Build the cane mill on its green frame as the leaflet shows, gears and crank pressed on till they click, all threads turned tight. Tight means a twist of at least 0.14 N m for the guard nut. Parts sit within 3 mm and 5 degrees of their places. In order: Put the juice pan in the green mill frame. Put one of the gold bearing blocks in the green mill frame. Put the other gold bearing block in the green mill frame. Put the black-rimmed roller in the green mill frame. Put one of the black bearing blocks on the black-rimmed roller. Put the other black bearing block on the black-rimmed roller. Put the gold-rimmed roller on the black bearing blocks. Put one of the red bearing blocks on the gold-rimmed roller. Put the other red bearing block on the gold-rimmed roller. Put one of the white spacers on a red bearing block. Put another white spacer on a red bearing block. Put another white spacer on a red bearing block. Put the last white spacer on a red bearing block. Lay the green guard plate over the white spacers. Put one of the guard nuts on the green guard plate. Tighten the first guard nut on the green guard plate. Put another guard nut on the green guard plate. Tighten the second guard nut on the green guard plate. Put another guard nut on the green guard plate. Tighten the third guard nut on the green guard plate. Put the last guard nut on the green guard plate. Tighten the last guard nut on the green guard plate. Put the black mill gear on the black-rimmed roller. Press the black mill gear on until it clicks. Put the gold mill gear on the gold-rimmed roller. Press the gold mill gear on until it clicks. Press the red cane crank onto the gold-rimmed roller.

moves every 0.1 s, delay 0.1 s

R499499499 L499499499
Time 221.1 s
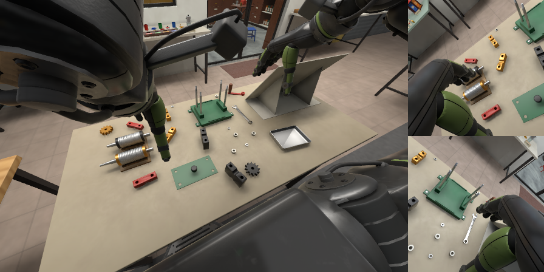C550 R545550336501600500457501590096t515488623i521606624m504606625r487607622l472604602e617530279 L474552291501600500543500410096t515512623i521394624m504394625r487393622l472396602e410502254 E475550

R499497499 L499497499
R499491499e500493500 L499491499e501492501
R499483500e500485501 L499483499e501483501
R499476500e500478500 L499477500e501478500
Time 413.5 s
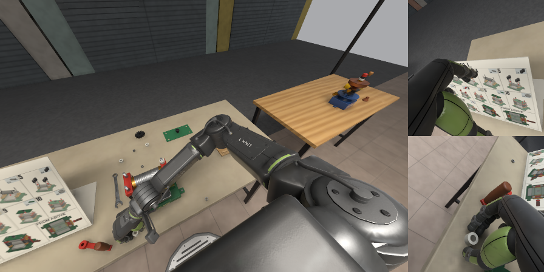C547 R435654267500600501412500452023t515526625i524564626m506565625r490541566l479539560e513581324 L378570271500600500589500455096t515510623i524397625m506396625r490460566l479460559e371543193 E472547

Rt500507500i500494500m500495500
Rt500501500i500499500m500495500
Rm500494500
Rt501507498i499495499m500498499
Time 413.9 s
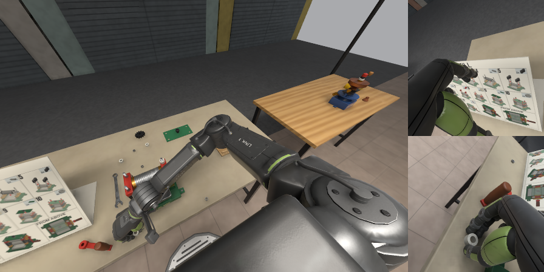C547 R435654267500600501412500452015t514530625i524559626m507560626r490541566l479539560e513581324 L378570271500600500589500455096t515510623i524397625m506396625r490460566l479460559e371543193 E472547

Rt501512497i499493498m499498498r500500498l500500498
Rt501514497i499493498m499498498r500500497
Rt501513497m500497498l501500497
R502496500m500496498r500500497
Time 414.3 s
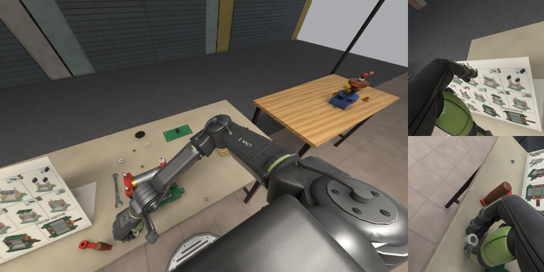C547 R435654267500600501412500452013t514530625i524557626m506559625r490541564l479539558e513581324 L378570271500600500589500455096t515510623i524397625m506396625r490460566l479460559e371543193 E472547

R501491500r500500497l501501498
R501485500t502510497i499495498l500500498
R501481499t503508498m500497499r500500497l500500498
R502483499l500500498
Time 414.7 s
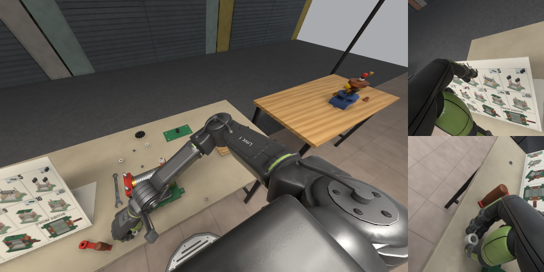C547 R436651267500600501412500452012t513532625i524558626m506559625r490541561l479540555e513579324 L378570271500600500589500455096t515510623i524397625m506396625r490460566l479460559e371543193 E472547

R502488500r500501498
R501493500l500501499
hold
hold
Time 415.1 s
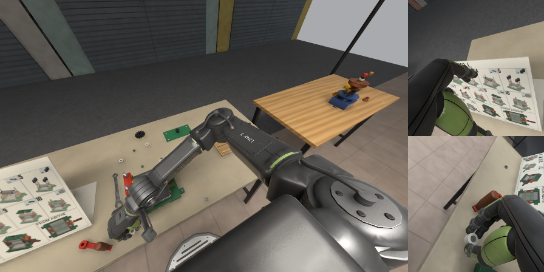C547 R436646267500600501412500452012t514531625i524558626m506559625r490541559l479540553e513576325 L378570271500600500589500455096t515510623i524397625m506396625r490460566l479460559e371543193 E472547

hold
R505484505500503500500
R509468511500507500500
R512455516500511500500
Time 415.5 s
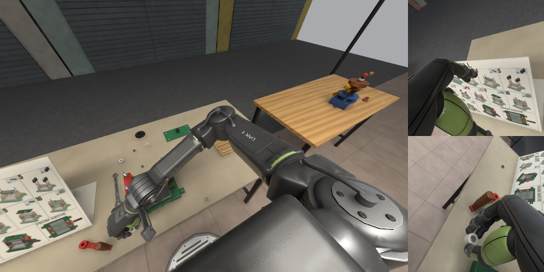C547 R437641268500600501411500455012t514531625i524558626m506559625r490541558l479541553e514574326 L378570271500600500589500455096t515510623i524397625m506396625r490460566l479460559e371543193 E472547

R514448520499513500500t502509498i499494498r500501500
R515447522499515500500t502510498i499493498r500501499
R516450523500516500500t502511497i498493498m500496498l500501499
R519461529500520500500r499501498
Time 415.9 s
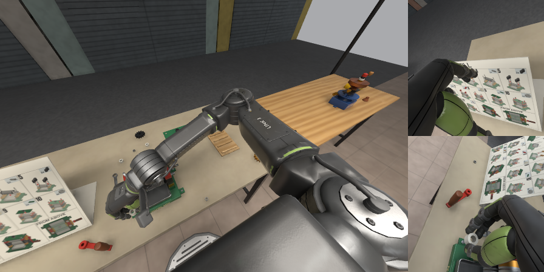C547 R442619277499600500403499474012t514532625i525558626m506559625r490542558l479541553e524563332 L378570271500600500589500455096t515510623i524397625m506396625r490460566l479460559e371543193 E472547

R524474535500524499500t503510497l500501498
R528487542499528499500
R530495546499531500500
R530499546500531500500e539498501
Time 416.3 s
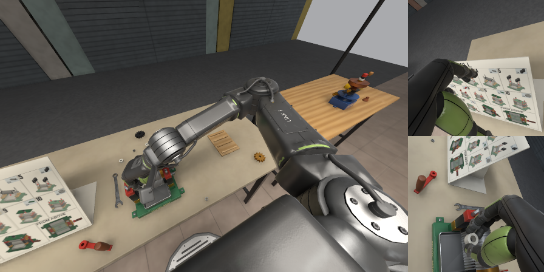C547 R453609294499600499401499513012t514531625i524558626m506559625r490543556l478542551e539556335 L378570271500600500589500455096t515510623i524397625m506396625r490460566l479460559e371543193 E472547

R528499542500529500500
R521499531500522500500
R513500519500514500500
R506500509501507500500
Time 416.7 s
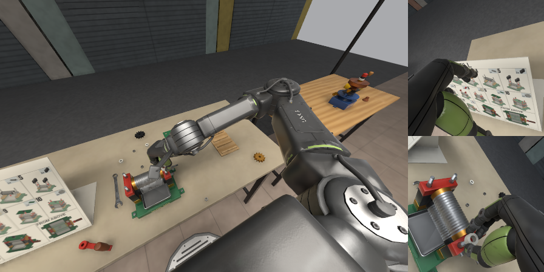C547 R463610310498600499413499549012t514531625i524558626m506559625r490543556l478542551e553556335 L377570271500600500589500455096t515510623i524397625m506396625r490460566l479460559e371543193 E472547

hold
hold
hold
hold
R500500496
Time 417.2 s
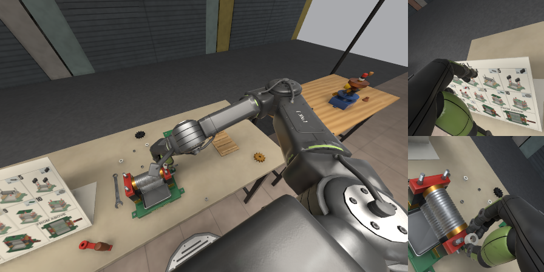C547 R464610312498600500415498553012t514531625i524558626m506559625r490543556l478542551e554557335 L377570271500600500589500455096t515510623i524397625m506396625r490460566l479460559e371543193 E472547

R499502493500501499500
R499505493
R500507496499500500500
R501509498
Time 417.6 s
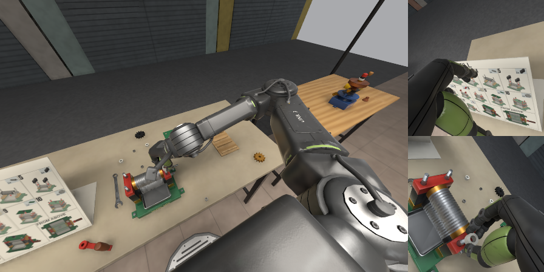C547 R463611310499600500415499553012t515531625i524558626m506559625r490543556l478542551e552557335 L377570271500600500589500455096t515510623i524397625m506396625r490460566l479460559e371543193 E472547

R502511499
R502511500
R502511500
R501508500
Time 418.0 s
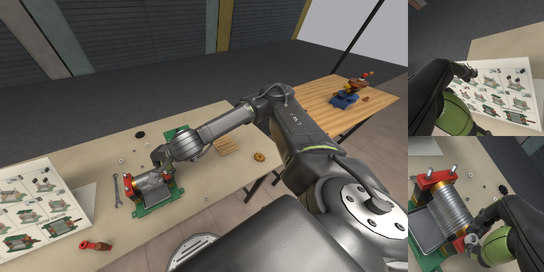C547 R463616309499600499415500553012t515531625i524558626m506559625r490543556l478542551e552561335 L377570271500600500589500455096t515510623i524397625m506396625r490460566l479460559e371543193 E472547

R501506499t501508498i499494498m500498499
R502503500t500503500i500498500m500499500
R502500500t500499500i500501500m500501500
Rt500497500i500503500m500503500
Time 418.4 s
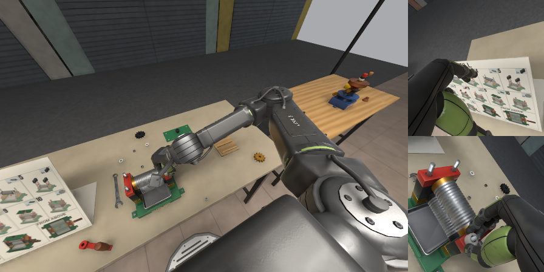C547 R463619309499600499415499553013t514531625i524558626m506559625r490543556l478542551e552563335 L377570271500600500589500455096t515510623i524397625m506396625r490460566l479460559e371543193 E472547

Rt500495500i499505500m500505500
Rt501491500i500512499m500511500r500500502l500498504
Rt501495500i499510499m500511501r500498506l500499503
Ri500507499m500510500r500499505l501498505
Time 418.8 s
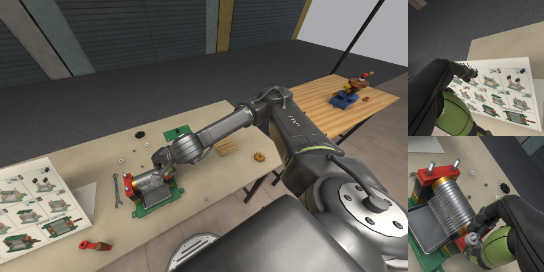C547 R463619309499600499415499553024t514526625i524564626m506565625r490543557l478541552e552563334 L377570271500600500589500455096t515510623i524397625m506396625r490460566l479460559e371543193 E472547

Rt500501499m500506500r500500502l501500503
Rm500502500r500500502l500500503
Rt500501500m500497501l500500502
Ri501504501m500495500r500500502
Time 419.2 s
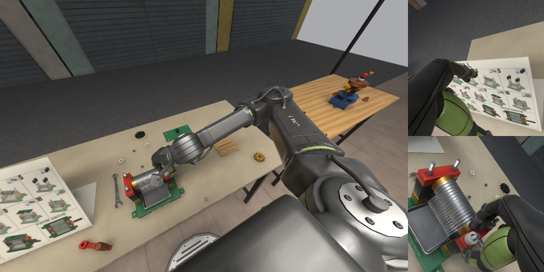C547 R463619309499600499415499553032t515524624i523568625m506574625r490542562l478540557e552563335 L377570271500600500589500455096t515510623i524397625m506396625r490460566l479460559e371543193 E472547

Rm500495500r500500502l501500501
Rl501500501
Rm500499500
R501498500r500499501l500499501 L502499502t500491501i500505500m500506500
